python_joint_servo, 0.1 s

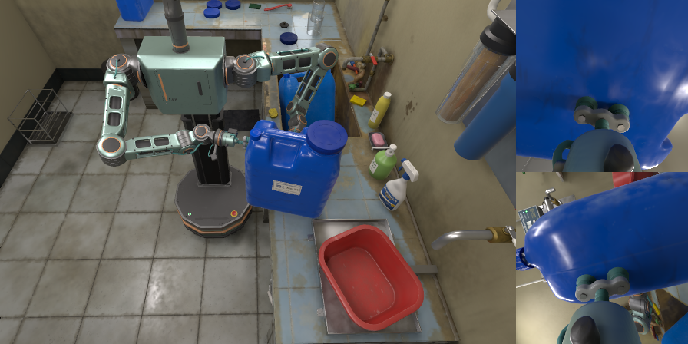R joints 76 2 74 115 -22 35 -22, 353 265 1191, 24 97 -2, -3 -1 -100, 0. L joints 74 109 33 132 -58 -15 -36, 331 439 1102, 97 -24 2, -2 1 100, 0. Torso joints 820. Camera 1097 269 2039, -58 2 -81, 2 100 2
right.servo_j([1.334, 0.039, 1.295, 2.008, -0.381, 0.614, -0.379])
right.gripper.move(0.000)
left.servo_j([1.293, 1.906, 0.578, 2.311, -1.020, -0.262, -0.622])
left.gripper.move(0.000)
torso.move(0.820)

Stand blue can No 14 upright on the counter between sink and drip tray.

right.servo_j([1.320, -0.036, 1.302, 1.928, -0.357, 0.554, -0.384])
left.servo_j([1.284, 1.971, 0.544, 2.258, -1.062, -0.324, -0.580])
